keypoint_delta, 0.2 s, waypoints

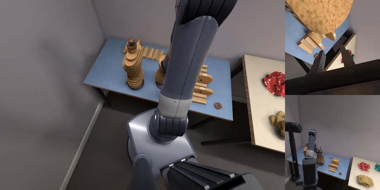R 276 590 438, 67 65 36, 21 -64 74, 39. Base. Camera 876, 0 91 42, 100 0 0

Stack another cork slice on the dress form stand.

R541504522493509477495522486 B500500500
